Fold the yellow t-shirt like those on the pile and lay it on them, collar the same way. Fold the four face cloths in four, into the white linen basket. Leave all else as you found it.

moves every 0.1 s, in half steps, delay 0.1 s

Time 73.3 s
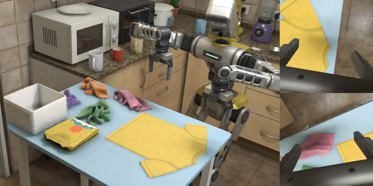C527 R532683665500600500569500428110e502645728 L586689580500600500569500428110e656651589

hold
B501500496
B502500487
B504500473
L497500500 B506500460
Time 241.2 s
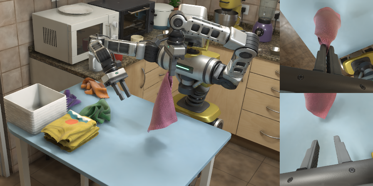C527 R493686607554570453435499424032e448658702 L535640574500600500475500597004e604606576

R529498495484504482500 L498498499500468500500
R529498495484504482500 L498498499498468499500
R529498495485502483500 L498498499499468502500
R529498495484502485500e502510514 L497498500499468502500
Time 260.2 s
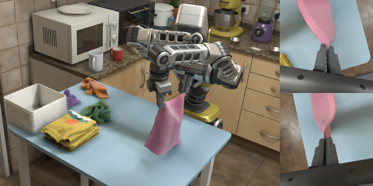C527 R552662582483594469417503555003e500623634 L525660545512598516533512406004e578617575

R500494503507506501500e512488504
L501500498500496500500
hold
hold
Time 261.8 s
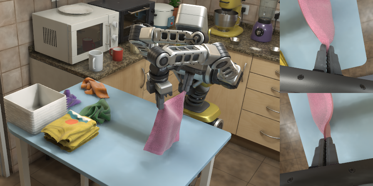C527 R552661582482595475419500559003e503621635 L525661544512598516541510410004e577618575

hold
hold
R493508505501500498500 L496506499500506500500
R487516510504500495500 L494512498500514503500
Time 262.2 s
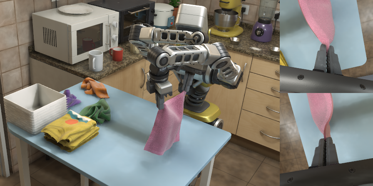C527 R552661582482595475419500559003e503621635 L525661544512598516541510409004e577618575

R478520515505498494500 L487522500502518507500
R474520523507498495500 L480530502502520510500
R475516528505500497500 L468538508503516512500e500518487
R474512533505500497500 L460540514503512512500
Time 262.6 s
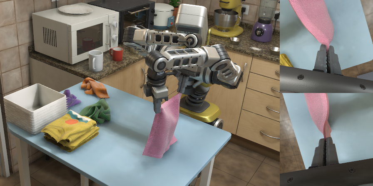C527 R548665586485597479419500558003e496624635 L521666544509598516528513405004e577619574

R473510534505500497500 L457538519503510512500
R471510533e463500521 L456532523503508512500
R468512533 L455526528502504510500
R467512532 L455522531504500508500
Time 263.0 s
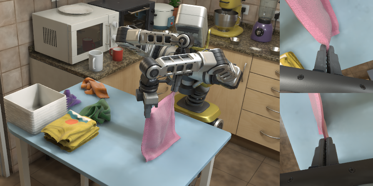C527 R542668593487597481419501558003e488625639 L512674549501598518520517404004e575623573

R463514530499500502500 L455520531504500508500
R462516528 L456522529504502508500
R462522528 L459526529502504510500
R462526528 L461528530502504510500
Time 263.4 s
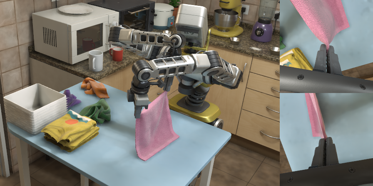C527 R534671600487597480419501558003e479627644 L503678555496598520519520404004e571626574

R462530528503500500500 L462530528502506510500
R462532528 L463532527502506510500
R460536527e462518531 L464534525502506510500
R460536527 L463534527502506510500
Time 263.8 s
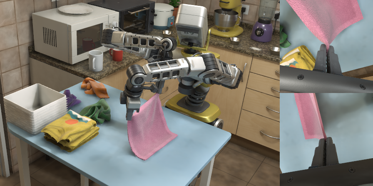C527 R526677606487597481419500558003e471632650 L495685561490597522514523404004e568628574

R462534528501500498500 L463532527502506510500
R462534528 L463532527502506510500
R462532528 L463532527502506510500
R462530528503502500500 L462530528501506508500
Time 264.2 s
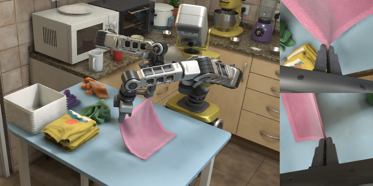C527 R517685612488597481419501558003e463636657 L487692567485596524508525404004e564632575

R462530528 L462530528501506508500
R460530527 L462530528501506508500
R460532527 L460530527501506508500
R462530528 L463530527501506508500
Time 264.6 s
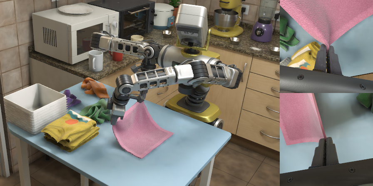C527 R509691618488598482419500559003e456642666 L479699573480595525503526403004e560637577

R468522523503500500500 L470524522501504508500
R479514517 L480516515501502506500
R489508507 L491506505500502503500
R496504502500500500500
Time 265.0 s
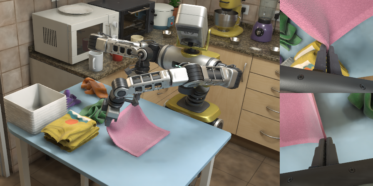C527 R503696622488598483419500559003e452646674 L473703577477594526499526404004e556641579

L500500500
hold
hold
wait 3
R511498493500500503500e508486483 L507498495502498501500
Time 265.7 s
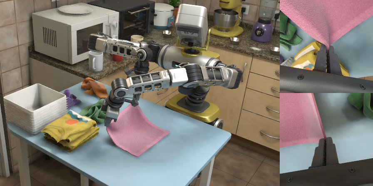C527 R503696622488598483419500559003e452647674 L473703577477594526499526404004e555642579

R521496486503500505500 L516494490504496501500
R530496478507500511500 L524492483506492502500
R536496475508500512500 L526494480506490502500
R538498474508500512500 L529496477507488501500
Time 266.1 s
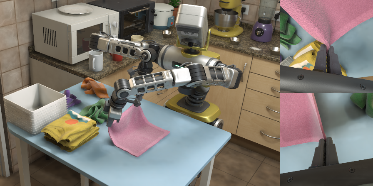C527 R507696619484598486419495558003e455644667 L476702575475593527502529404004e559640576

R538498474508500512500 L530498478509490502500
R538502474508500512500 L529502480509490502500
R537506473508500512500 L527504478507490501500
R536512475508500512500 L527508478506490499500
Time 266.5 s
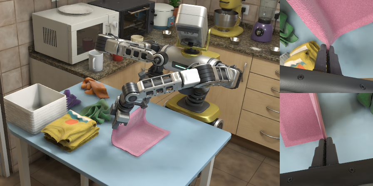C527 R515695614475597492420484558003e465640652 L482702571471591530509534406004e566638570

R536518475507500511500 L527512478506490499500
R537522476507500511500e552496452 L528516481507490501500
R534524476507500511500e558486457 L526518480507490501500
R534524476507500511500e561480462 L525520482506490499500
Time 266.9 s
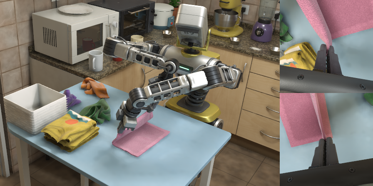C527 R522698609468595497421476557003e476639640 L487704567470590531515537408004e572637566

R534526476507500511500e561492462 L525518482504490501500
R533526478507500511500 L525518482507492501500
R532528479508500512500 L525520482507492501500
R530530478508500512500 L524522483507490501500
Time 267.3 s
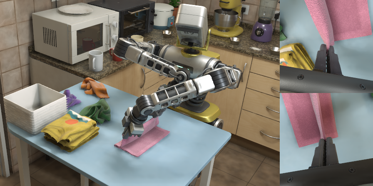C527 R530704604460591503424465555003e488638632 L493708562467588533522541412004e578639563

R529530480507498511500 L522522485506490499500
R528532481507498508500 L520524485504494501500
R527534483507500508500 L517526485503496500500
R524538483505500507500 L517526485
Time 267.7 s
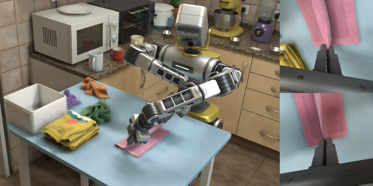C527 R536711599453588508427456552003e500643625 L498713559464587535527545415004e582641560

R521538486503500505500 L517526488
R516530490502500504500 L513522490
R511522493e516522493 L508516493
R505512497502500501500e509518495 L502508497
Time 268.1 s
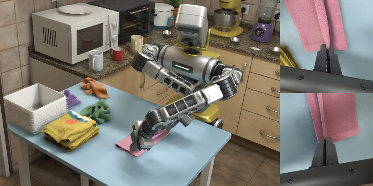C527 R540718596449585511429451551003e508648622 L501718556464587535527545415004e584644558

Re501510498
hold
hold
R505488497498500496512 L507488495500500500514
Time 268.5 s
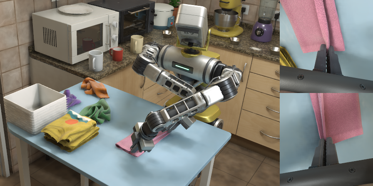C527 R541720596448585512430450551003e509651621 L502720556464587535527545415004e585645558

R511476493493500492517 L514478488500500500519
R515466494488500486500 L518468484
R512460497485500480500 L518466484497504500503
R505458504488502480500 L510466490490510497500e500468510
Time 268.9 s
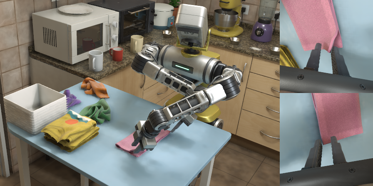C527 R543717595451587509428454552020e507648622 L503716554464587535527545415023e587643557

R497462507491502483506 L502470497481516495504
R489464514493500484500 L498474503478522493500
R485466519493500484500 L498480503476522491503
R481468521493500484500 L496482502475522493500
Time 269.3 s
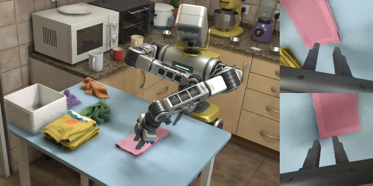C527 R543707596466594501422471556026e497644626 L505709552470591528519534408030e586636560

R478472521493502487505 L496484502477522494500
R475476521494504488500 L496490502482522493500
R474480523496504489500 L495494503485522493500
R470482525498506490500e457490532 L495494503489522494500
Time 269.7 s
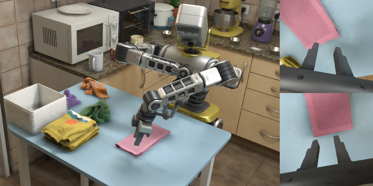C527 R538701601476597496421483558031e486642632 L504706553479596517505518402033e582631564

R469482526499506492500 L493494505492522494504
R466482529499506494500 L493496505495522493500
R461484533499506494505 L492498507495524493500
R456484536498508493500 L492498507492524494500
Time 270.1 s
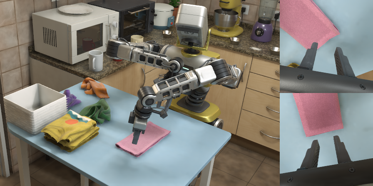C527 R532697606482598495422489562031e476640639 L503705554486598513489512401037e577631566

R453484537499508492500 L492498507492522494500
R450486540499506492500 L491496508492522494500
R446488542498506493500 L491498508493522492500
R441490545498508493500 L491498508493524492500
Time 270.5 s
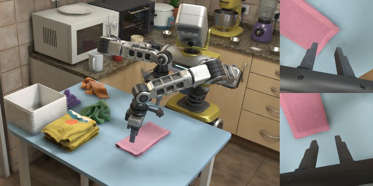C527 R522694614487599494425494566036e465641651 L501704555492599510473508404037e573632569

R440492547499508492500e451508587 L489498507494524495500e483516505
R436494548499506492500 L488498508494522495500e483516505
R436494548499506494506 L488500508494520495505
R448496540498506496500 L491500508494518495500
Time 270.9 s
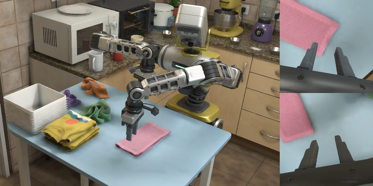C527 R511692623492599493428499569036e454644670 L500704557498600507459505409037e569634570

R463500527500504497500 L493500505495512496500
R482500513 L499500502498506499500
hold
R500500500500500500500 L500500500
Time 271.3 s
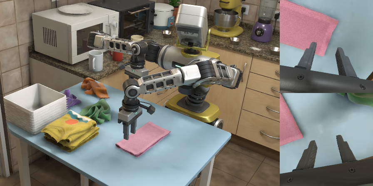C527 R501691631495600492430502572042e450647682 L498704558502600503449503414042e566635572

hold
hold
hold
R500500500
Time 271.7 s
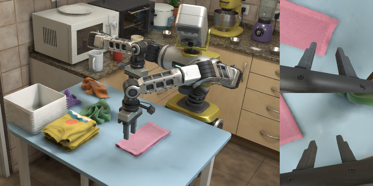C527 R501691631495600492430502572042e450647683 L498704558501600503449503414042e566635572

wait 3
R499500494497500500500
R501502486493502499500
R502502476488502498500
R502502466483504496500e500498503
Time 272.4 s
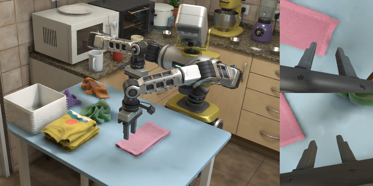C527 R501692629495599489431505572042e450647682 L498704558501600503449503414042e566635572

R502502456478504495500e500498503
R504500447473504496500e500498503
R504496437468502495500e499498504
R505492430464502494500e498504503
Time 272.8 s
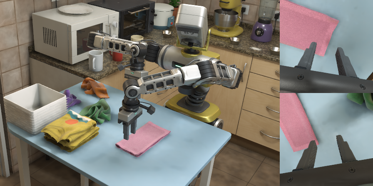C527 R501692619498596472433519572042e450647683 L498704558501600503449503414042e566635572

R504486424459500493500e499506502
R507480421457498493500e499504502
R508470419451494494500e499500507
R513462420448490494500e499500507
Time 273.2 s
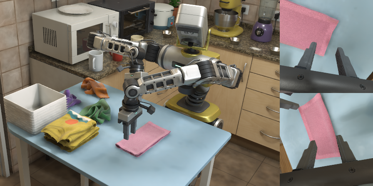C527 R503688602502584445434542562042e450648683 L498704558501600503449503414042e566634572

R517454424447486493500e499502507
R527448432445480495500e499506504
R533444442446474497500e499504504
R543442455447468499500e498508503
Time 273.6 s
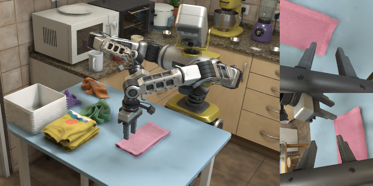C527 R507679587514557419430564533042e450648684 L498704558501600503449503414042e566635572

R552444473449462500500e498506506
R562450490451456504500e498506506
R567456505454450509500e499504504
R567468518458446515500e498508503
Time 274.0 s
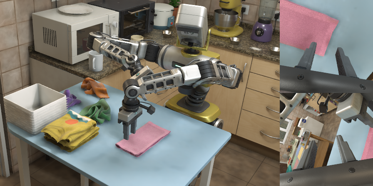C527 R519667582539526411426566487042e450649685 L498704558501600503449503414042e566634572

R563480530458444520500e499506502
R554492538463442524500
R542506541469444529500
R526522541474446536500e498504499
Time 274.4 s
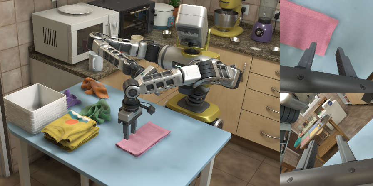C527 R531664589569511429433545441042e449650685 L498704558501600503449503414042e566635572

R512544546482448542500e500504497
R497566546491452547500e498504499
R478584547497456552500e501502496
R459592544505460555500e500500497
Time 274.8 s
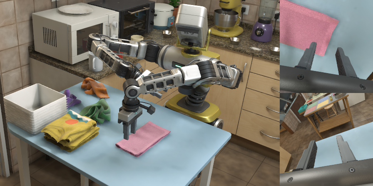C527 R533673597584525452447521418042e449651684 L498704558501600503449503414042e566635572

R444584545512464556500e501496496
R434562544516472554500e500492503
R425540542519482553500e501488508
R417526536520492552500e501488508
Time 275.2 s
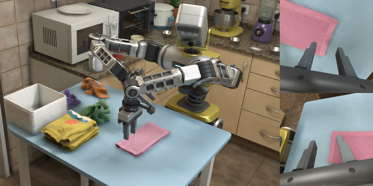C527 R520690607574564479465509407042e449651684 L498704558501600503449503414042e566634572

R413518532520498552500e501488508
R408512529518502551500e501488508
R408504526518508548500e502488507
R410496523516512544500e501490508
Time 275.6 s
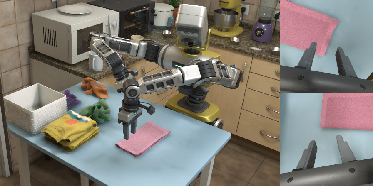C527 R501694614546588490462509408042e449649687 L498704558501600503449503414042e566634572

R415490519513514541500e501492506
R424486518511514537500e502490504
R432484517511514532500e502492504
R442484515509514527500e500496503
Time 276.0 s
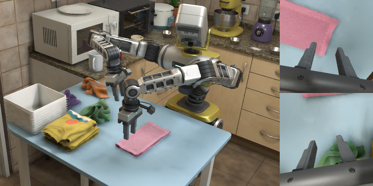C527 R483692618518598496451505413042e450647688 L498704558501600503449503414042e566634572

R453486514507512523500e500496503
R464488512505510519500e500496503
R473490509503508512500e500498503
R483494505502506507500
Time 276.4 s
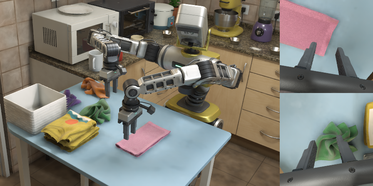C527 R474689621502600499443501418042e450646689 L498704558501600503449503414042e566634572

hold
hold
L501510498501504498500
L501522498504508495500
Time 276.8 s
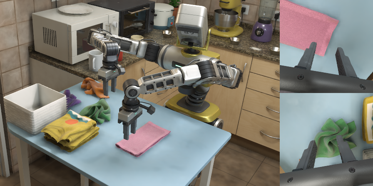C527 R472689622500600500441500419042e450646689 L498704558501600503449503414042e566634572

L503536500507510495500
L503544500509510495496
L501548498507508495500
L500546500505506497500e491544493
